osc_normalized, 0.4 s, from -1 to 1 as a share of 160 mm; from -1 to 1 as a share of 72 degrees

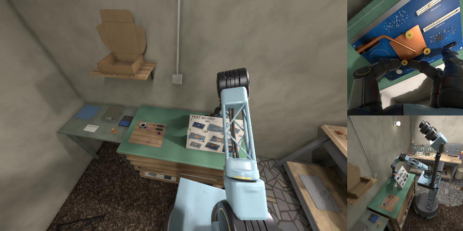R 808 -5 872, -3 -3 -100, -45 -89 4, 18, tips 0 -23 158, 30 100 174, 0 19 160, -30 99 174. Base. Head 15 48. Camera 17 224 1741, 65 17 -74, 26 -97 0

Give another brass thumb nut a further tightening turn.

[0.002, -0.006, 0.054, 0.000, 0.000, 0.027, 0.75, 0.000, 0.013, 0.000, 0.000, 0.078, -0.060, 0.000, 0.000, 0.000, 0.000, 0.084, -0.068, 0.000, 0.000, 0.000, 0.000, 0.000]
